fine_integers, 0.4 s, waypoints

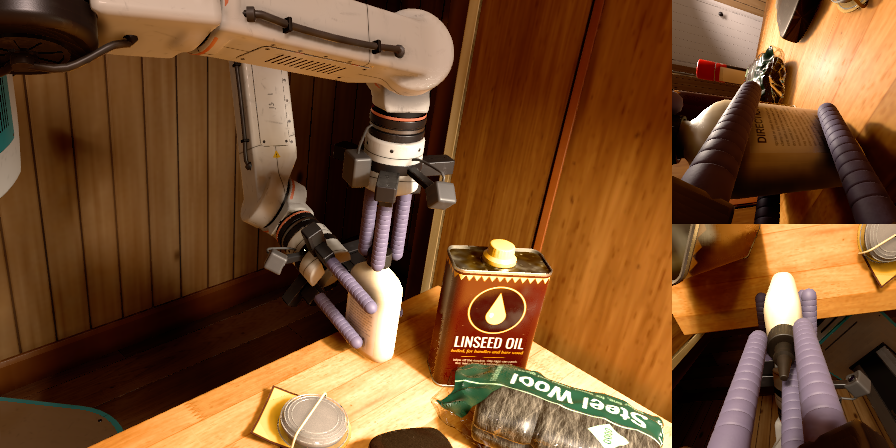R 686 -110 145, 0 0 -100, -10 -100 0, 29. L 687 -127 58, 64 -72 -27, -53 -16 -83, 60. Camera 640 -844 552, -1 89 -45, 99 6 9
68597,-11018,14496,31360,-1531,-21,2885,68726,-12692,5806,-14122,19495,-18241,5966

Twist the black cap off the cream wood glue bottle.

68667,-10921,14970,31326,1859,89,2290,68741,-12703,5853,-14053,19491,-18270,5700
